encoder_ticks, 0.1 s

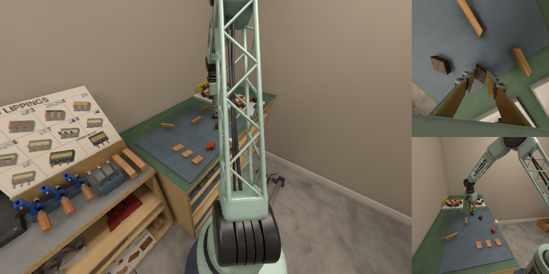R joints 49 37 96 -8 47 -89, 535 -622 58, -7 -7 -100, 72 -69 0, 36. Torso joints 23. Base. Head -52 41. Camera 32 144 601, 47 -59 -66, -79 -62 0
2601,2467,3145,1961,2580,1031,36,23,0,0,2048,1458,2515

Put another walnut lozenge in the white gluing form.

2601,2466,3145,1961,2579,1031,29,23,0,0,2048,1458,2515
